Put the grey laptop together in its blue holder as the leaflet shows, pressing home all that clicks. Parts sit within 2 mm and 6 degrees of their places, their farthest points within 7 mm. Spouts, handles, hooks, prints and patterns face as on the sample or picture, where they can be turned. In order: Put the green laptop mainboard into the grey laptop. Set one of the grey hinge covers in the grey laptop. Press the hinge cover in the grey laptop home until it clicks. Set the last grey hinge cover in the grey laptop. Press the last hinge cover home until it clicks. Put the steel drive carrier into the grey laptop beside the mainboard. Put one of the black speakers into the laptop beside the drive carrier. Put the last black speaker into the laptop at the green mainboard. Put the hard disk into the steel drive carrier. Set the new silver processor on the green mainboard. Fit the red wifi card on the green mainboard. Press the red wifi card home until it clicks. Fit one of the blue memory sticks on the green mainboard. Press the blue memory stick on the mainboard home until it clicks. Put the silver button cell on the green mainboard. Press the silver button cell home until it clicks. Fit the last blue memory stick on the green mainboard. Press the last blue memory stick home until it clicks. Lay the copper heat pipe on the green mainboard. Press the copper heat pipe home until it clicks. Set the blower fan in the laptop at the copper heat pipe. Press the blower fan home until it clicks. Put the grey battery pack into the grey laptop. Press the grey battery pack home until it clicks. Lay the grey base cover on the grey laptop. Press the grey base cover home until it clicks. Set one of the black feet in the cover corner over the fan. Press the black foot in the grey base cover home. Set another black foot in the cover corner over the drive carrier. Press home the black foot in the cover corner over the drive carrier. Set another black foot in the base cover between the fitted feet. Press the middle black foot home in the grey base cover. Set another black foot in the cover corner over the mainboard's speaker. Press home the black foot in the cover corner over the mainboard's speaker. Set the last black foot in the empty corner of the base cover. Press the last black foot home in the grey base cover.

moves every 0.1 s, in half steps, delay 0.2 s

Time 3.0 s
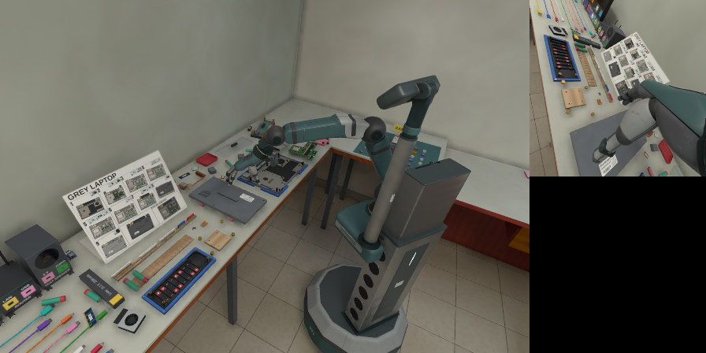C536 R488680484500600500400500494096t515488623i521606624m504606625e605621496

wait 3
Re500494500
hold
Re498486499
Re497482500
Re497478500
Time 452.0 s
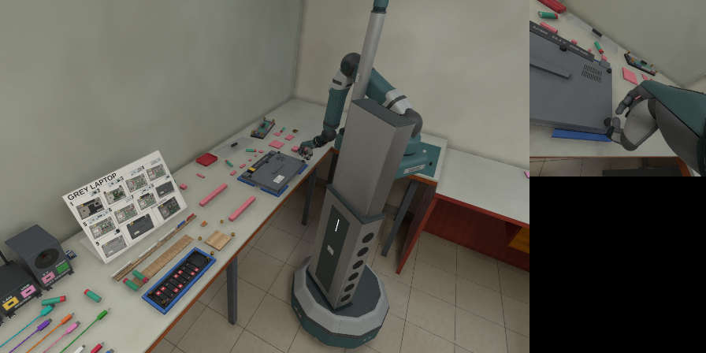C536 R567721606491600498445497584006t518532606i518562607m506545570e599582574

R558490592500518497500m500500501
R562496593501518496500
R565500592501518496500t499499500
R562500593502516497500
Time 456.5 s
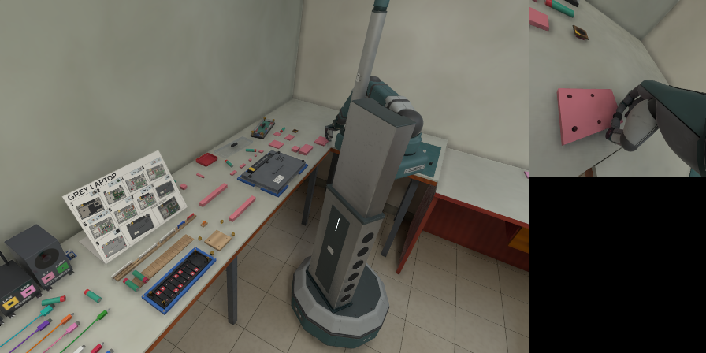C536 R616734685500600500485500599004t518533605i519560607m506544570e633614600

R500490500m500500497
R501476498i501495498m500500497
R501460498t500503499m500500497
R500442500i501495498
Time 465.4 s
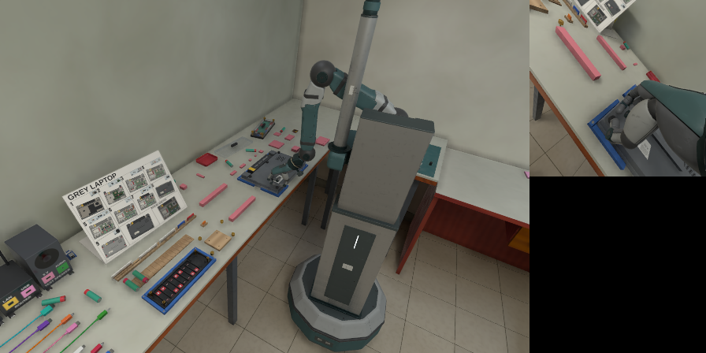C536 R526724540497600498403498526004t517533607i518560608m506544574e560585536

R502504502t500503499i501494499
R502510502t500504499
R502512500t500504500
R500514500t500503500
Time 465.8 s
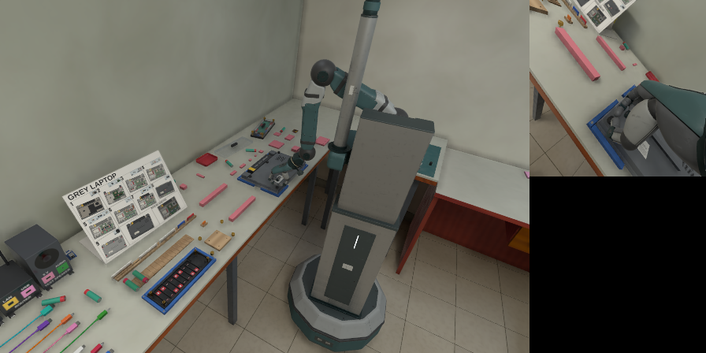C536 R527724540497600498403498526000t517535606i519553608m506544574e560584536

R500518500t500503500i500499500
R500522500t500504500
R502526500t500504500
R502532500
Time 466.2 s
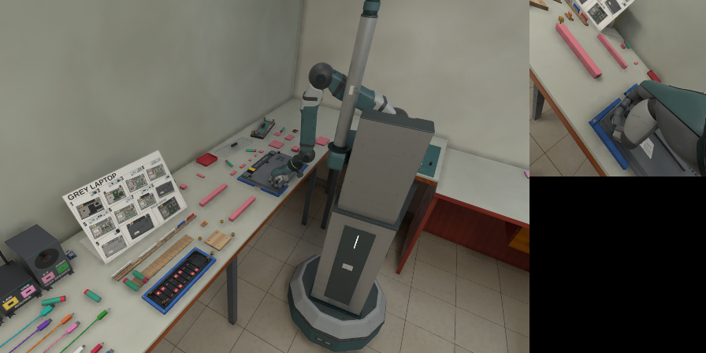C536 R526727540497600498403497526000t517539606i519551607m506544574e559587537

R502538500
R502538500t501502502
Rt501501503
Rt501498503
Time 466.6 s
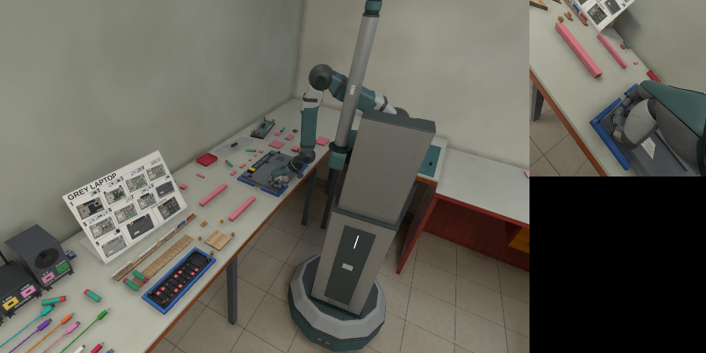C536 R526728540495600498404496526000t517540604i520552605m506544575e558588537

Rt501498502i500502502m500500499
R502532500t501499502i500501502m500500498
R502510500t501497503i499505503m500500499
R500480502t500491505i498511505
R502442510502500498500t500488504i497515504m500500501
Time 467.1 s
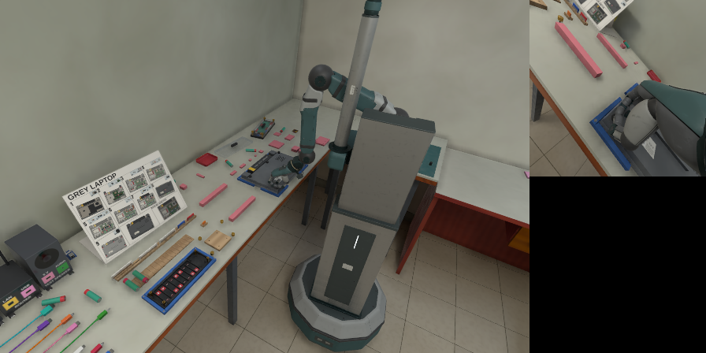C536 R526728540496600498404497526000t517539602i520552603m506544573e558589537

R507412523502506500500t500494501i499508501
R513416550500514500500t499487501i498514500
R517436578500520500500t498486503i498516503
R523454593500524500500t498487503
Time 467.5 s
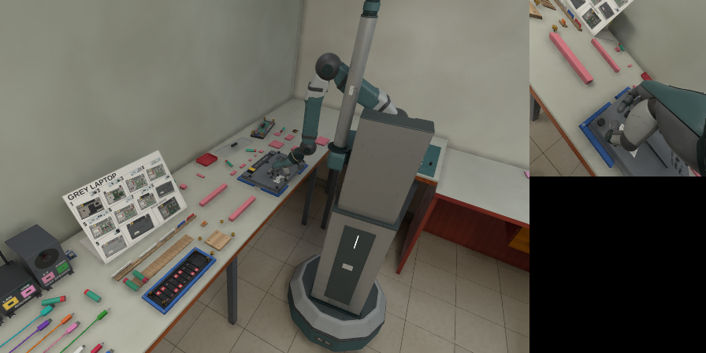C536 R527715543497600498404497529009t518530606i518565608m507544574e564578537

R532464599500526500500t499491502
R538470600500526500500
R542472599500526500500
R548474598500526498500
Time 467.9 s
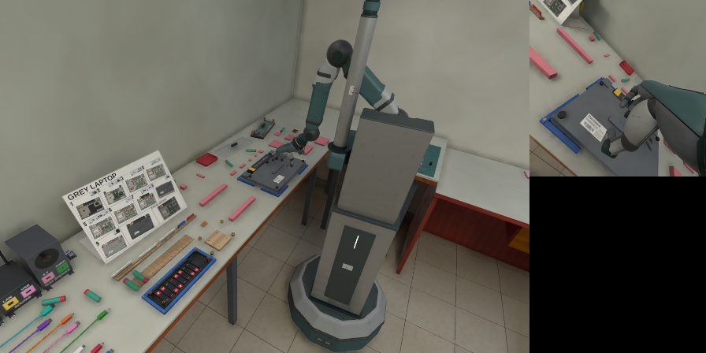C536 R532706562496600499411497546032t516515609i516580611m506544574e574568545

R554472595500526500500
R560472593502528500500
R563472589502526500500
R564472584500526500500
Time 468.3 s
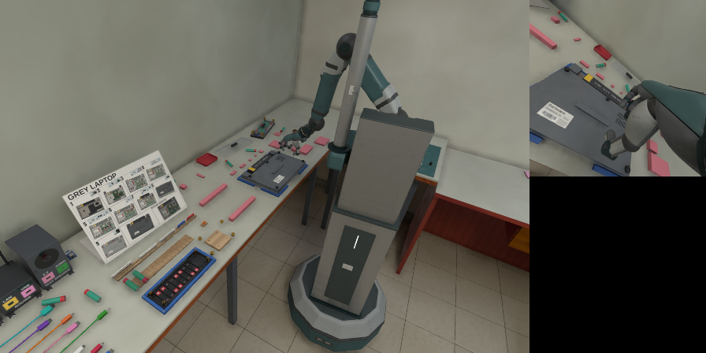C536 R542700582496600499422498562034t516513610i516580611m506544574e584563554

R564474576500524500500
R554478560500518500500
R538486541502512498500
R521492522
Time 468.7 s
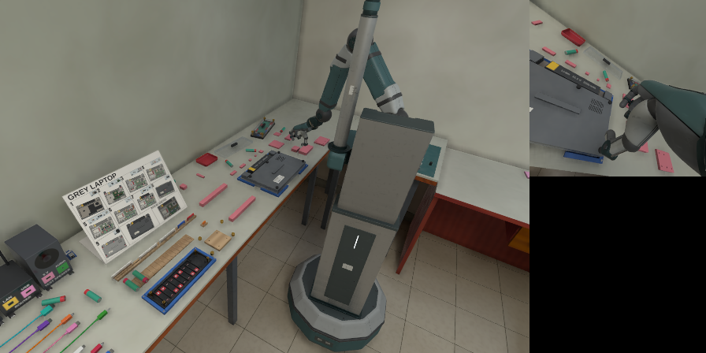C536 R555694598496600500435498576034t516513610i516580611m506544574e595558559

R508498508500502500500
hold
hold
hold
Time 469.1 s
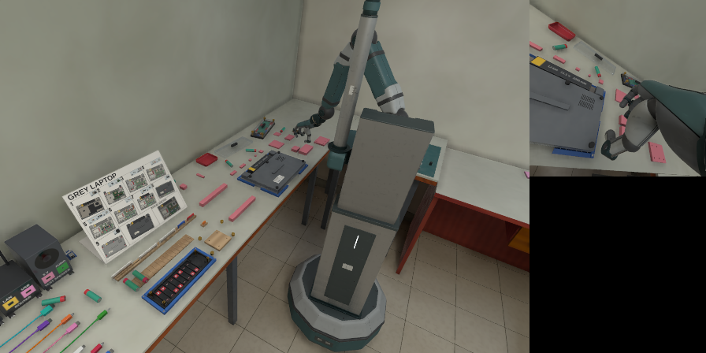C536 R558692602497600500438498578034t516513610i516580611m506544574e599557561

hold
hold
R502500502500500500500
hold
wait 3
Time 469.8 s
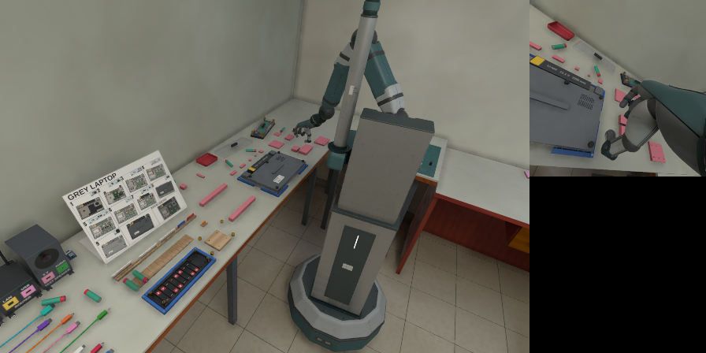C536 R559693602497600500438498578034t516513610i516580611m506544574e599557561

hold
hold
hold
hold
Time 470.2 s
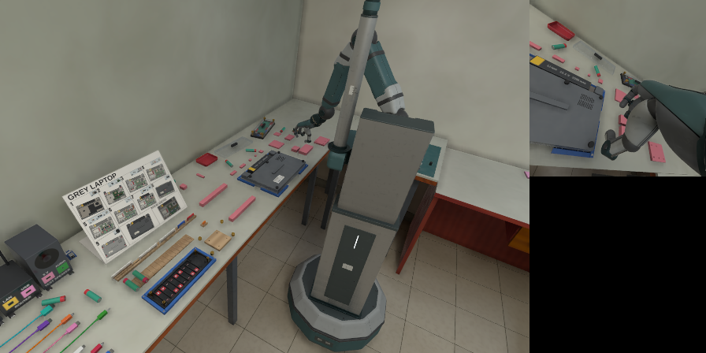C536 R559693602497600500438498578034t516513610i516580611m506544574e599557561

hold
hold
hold
hold
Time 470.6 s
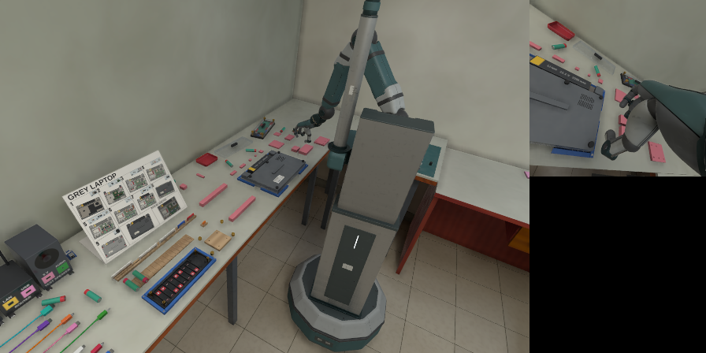C536 R559693602497600500438498578034t516513610i516580611m506544574e599557561

done
